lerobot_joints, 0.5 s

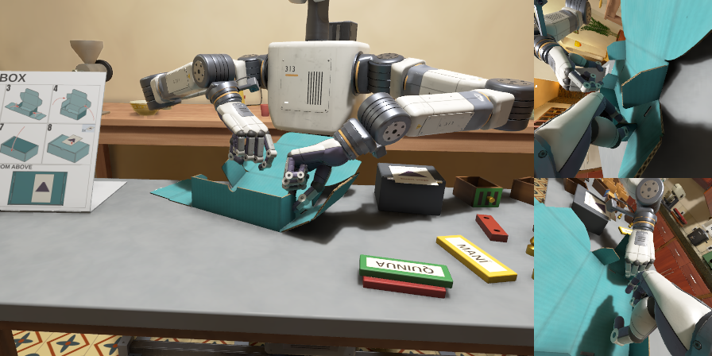R joints 80 21 -75 93 83 -64 -8, 537 62 76, 5 -1 -100, 24 97 1, 30, tips 15 16 107, 16 78 109, 6 43 74, -10 41 66, -21 39 59. L joints 74 60 -80 101 110 -42 -78, 580 185 33, 51 -14 -85, 11 99 -10, 0, tips 15 -43 122, 16 -54 126, 6 -45 62, -10 -43 56, -22 -41 51. Torso joints 578. Base. Camera 1151 444 287, -83 -46 -31, -49 87 1
{"right_j1.pos": 79.8, "right_j2.pos": 20.8, "right_j3.pos": -74.8, "right_j4.pos": 92.6, "right_j5.pos": 82.8, "right_j6.pos": -64.4, "right_j7.pos": -8.0, "right_grip.pos": 31, "right_thumb_x.pos": 15.4, "right_thumb_y.pos": 16.0, "right_thumb_z.pos": 107.2, "right_index_x.pos": 15.6, "right_index_y.pos": 78.1, "right_index_z.pos": 109.3, "right_middle_x.pos": 6.2, "right_middle_y.pos": 43.5, "right_middle_z.pos": 74.3, "right_ring_x.pos": -9.6, "right_ring_y.pos": 40.5, "right_ring_z.pos": 66.0, "right_little_x.pos": -21.4, "right_little_y.pos": 39.1, "right_little_z.pos": 59.5, "left_j1.pos": 73.8, "left_j2.pos": 59.8, "left_j3.pos": -79.6, "left_j4.pos": 100.9, "left_j5.pos": 109.5, "left_j6.pos": -42.2, "left_j7.pos": -78.2, "left_grip.pos": 0, "left_thumb_x.pos": 14.5, "left_thumb_y.pos": -42.9, "left_thumb_z.pos": 122.4, "left_index_x.pos": 16.2, "left_index_y.pos": -53.6, "left_index_z.pos": 126.0, "left_middle_x.pos": 6.4, "left_middle_y.pos": -44.9, "left_middle_z.pos": 62.3, "left_ring_x.pos": -10.2, "left_ring_y.pos": -43.3, "left_ring_z.pos": 56.3, "left_little_x.pos": -21.7, "left_little_y.pos": -41.4, "left_little_z.pos": 51.2, "t1.pos": 578.4, "forward.pos": 0.0, "left.pos": 0.0, "turn_left.pos": 0.0}

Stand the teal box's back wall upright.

{"right_j1.pos": 82.6, "right_j2.pos": 24.6, "right_j3.pos": -71.8, "right_j4.pos": 97.1, "right_j5.pos": 83.6, "right_j6.pos": -66.8, "right_j7.pos": -5.6, "right_grip.pos": 30, "right_thumb_x.pos": 15.1, "right_thumb_y.pos": 15.8, "right_thumb_z.pos": 107.2, "right_index_x.pos": 15.8, "right_index_y.pos": 77.7, "right_index_z.pos": 108.2, "right_middle_x.pos": 6.2, "right_middle_y.pos": 43.5, "right_middle_z.pos": 73.9, "right_ring_x.pos": -9.6, "right_ring_y.pos": 40.6, "right_ring_z.pos": 66.1, "right_little_x.pos": -21.2, "right_little_y.pos": 39.1, "right_little_z.pos": 59.5, "left_j1.pos": 73.0, "left_j2.pos": 58.8, "left_j3.pos": -80.2, "left_j4.pos": 99.3, "left_j5.pos": 109.8, "left_j6.pos": -42.8, "left_j7.pos": -78.9, "left_grip.pos": 0, "left_thumb_x.pos": 19.9, "left_thumb_y.pos": -71.5, "left_thumb_z.pos": 107.5, "left_index_x.pos": 24.3, "left_index_y.pos": -17.9, "left_index_z.pos": 104.9, "left_middle_x.pos": 6.4, "left_middle_y.pos": -44.8, "left_middle_z.pos": 62.2, "left_ring_x.pos": -10.3, "left_ring_y.pos": -43.5, "left_ring_z.pos": 56.0, "left_little_x.pos": -21.0, "left_little_y.pos": -40.7, "left_little_z.pos": 51.6, "t1.pos": 577.8, "forward.pos": 0.0, "left.pos": 0.0, "turn_left.pos": 0.0}
